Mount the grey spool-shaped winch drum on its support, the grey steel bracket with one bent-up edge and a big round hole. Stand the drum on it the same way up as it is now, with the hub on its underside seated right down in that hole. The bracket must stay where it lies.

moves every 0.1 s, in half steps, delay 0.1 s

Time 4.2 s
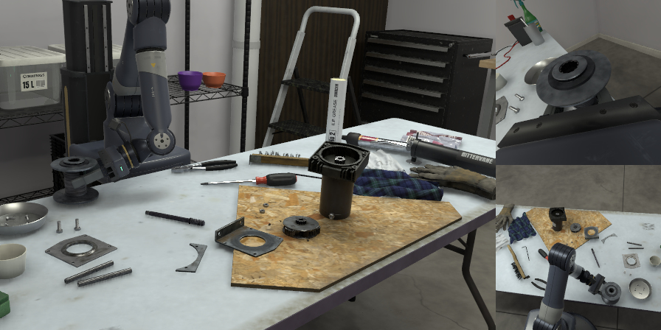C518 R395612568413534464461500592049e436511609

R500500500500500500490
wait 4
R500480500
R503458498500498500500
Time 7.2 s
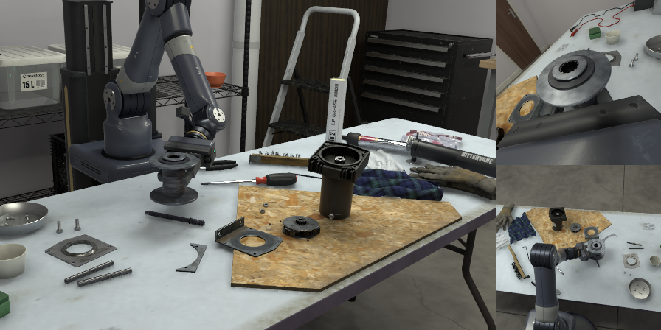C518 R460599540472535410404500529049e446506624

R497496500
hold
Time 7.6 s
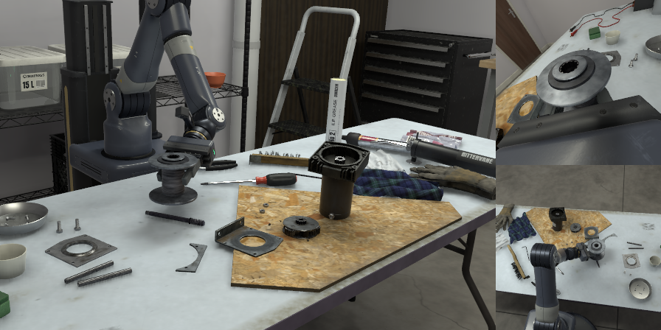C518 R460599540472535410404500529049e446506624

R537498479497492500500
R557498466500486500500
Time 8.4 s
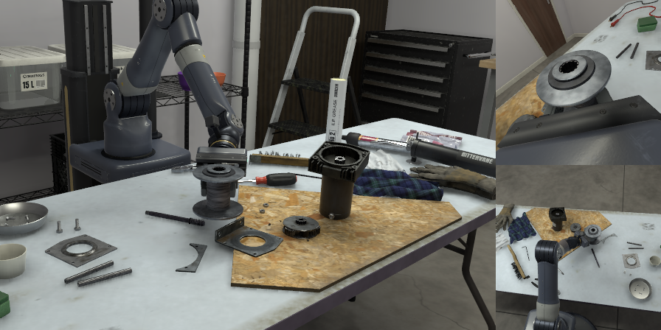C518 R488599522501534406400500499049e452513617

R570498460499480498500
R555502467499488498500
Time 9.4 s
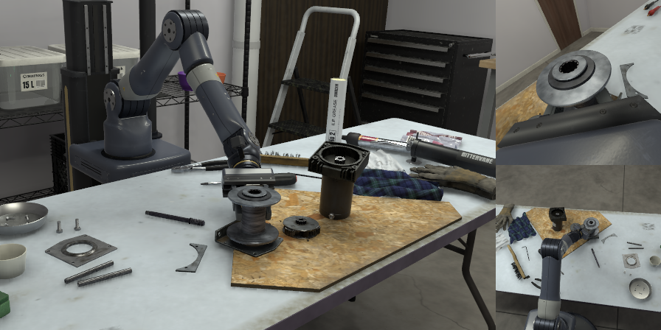C518 R505607512513534407401500486049e459525609

hold
hold
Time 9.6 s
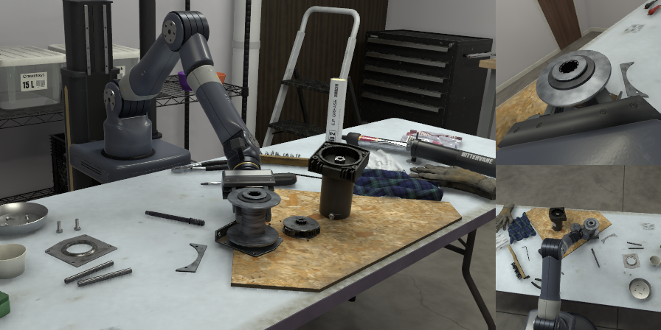C518 R505608512513534407401500486049e459525609

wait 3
R500494503
hold
R498496501
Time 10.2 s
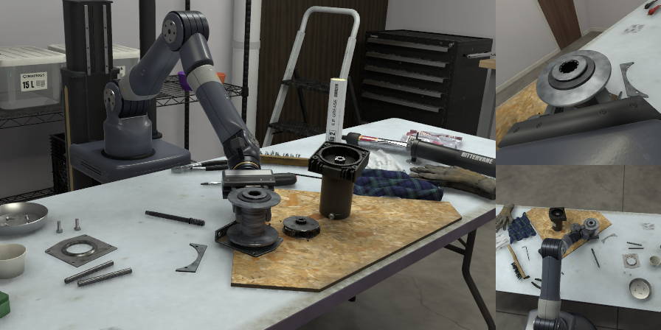C518 R505607512513534407401500486049e459525609

hold
hold
R498500501
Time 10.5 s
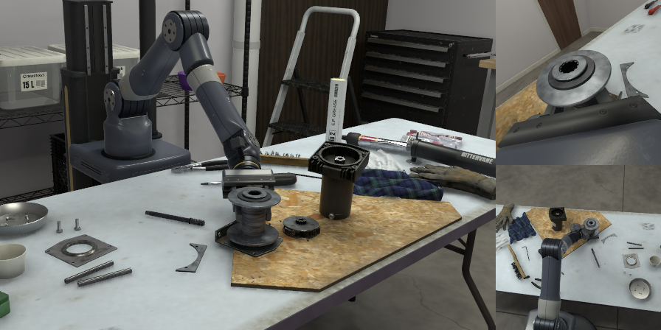C518 R505607512513534407401500486049e459525609

R498504501
R498506501
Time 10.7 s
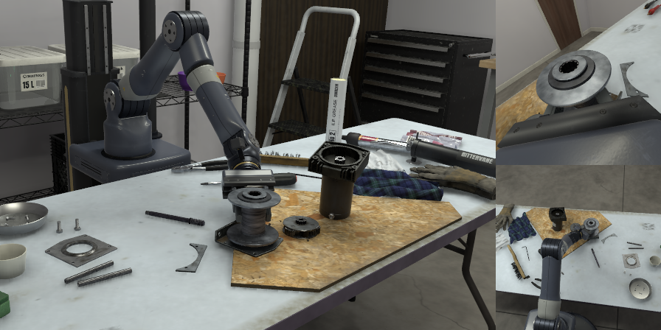C518 R505608512513534407401500486049e459525609

R498506501
R498504501
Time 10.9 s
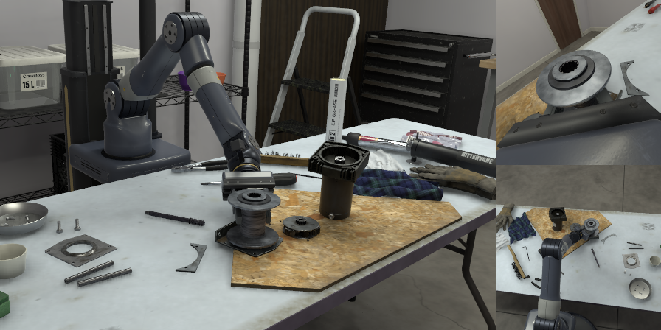C518 R505609512513534407401500486049e459526609

R498502501
R498502501
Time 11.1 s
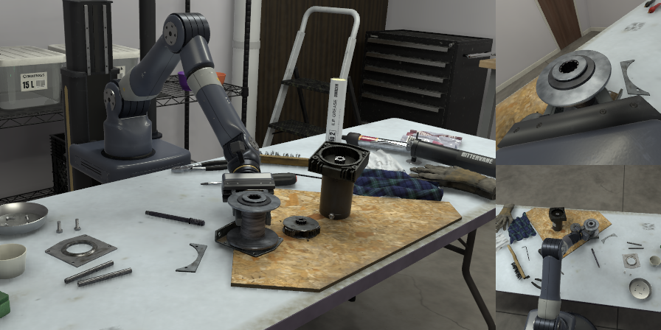C518 R505610512513534407401500486049e460527608

R498502501
R498502501
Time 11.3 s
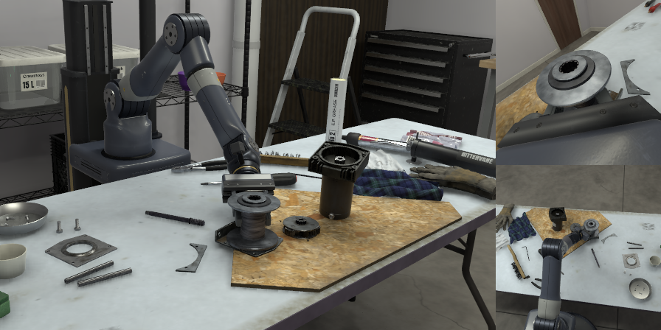C518 R505610512513534407401500486049e460527608

R498504501
R498498501
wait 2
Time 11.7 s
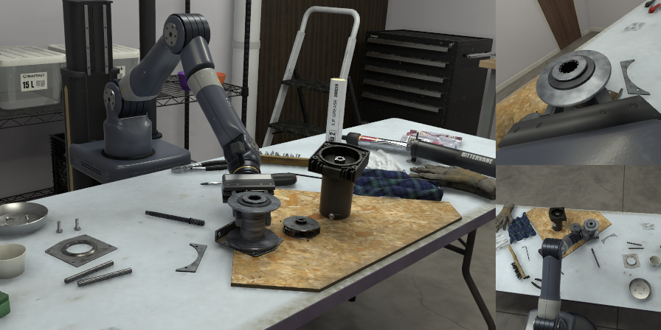C518 R505610512513534407401500486049e460527608

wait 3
R498498501500500500517
hold
hold
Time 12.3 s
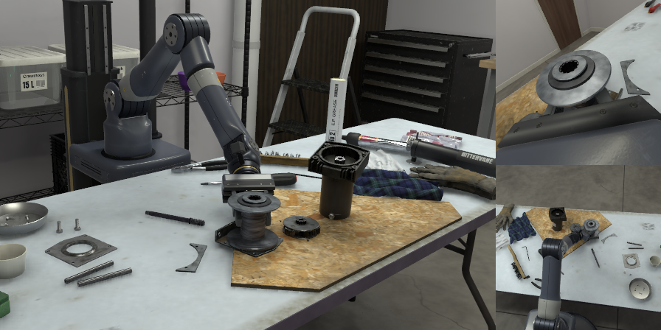C518 R505610512513534407401500486050e460527608

hold
hold
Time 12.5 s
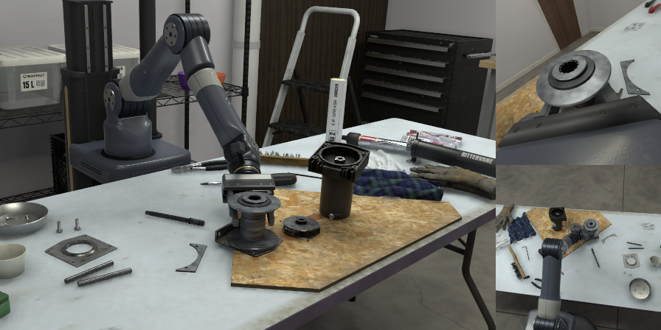C518 R505610512513534407401500486067e460527608

hold
R498496507500500500515
R495488526
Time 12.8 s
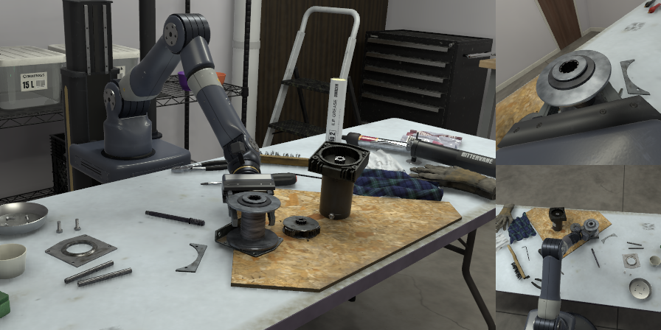C518 R505610512513534407401500486066e460527608

R493480549500500500528
R489472570
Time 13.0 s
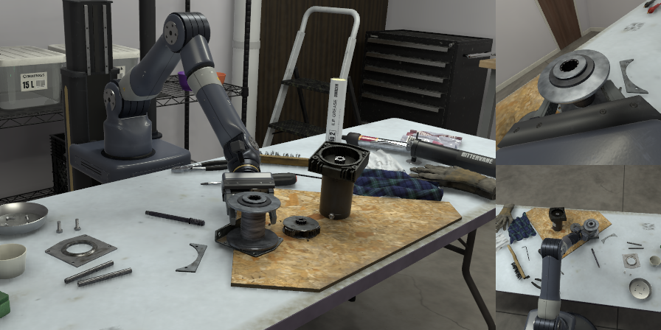C518 R505609515513534407401499486078e460525610

R486462582500500500523
R487444581
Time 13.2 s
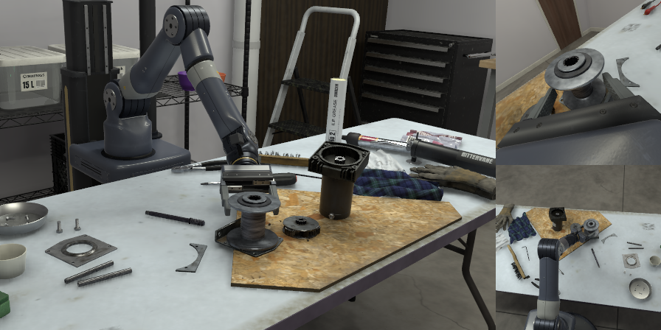C518 R504606525513534407401500486100e458518617

R489434570
R491432553
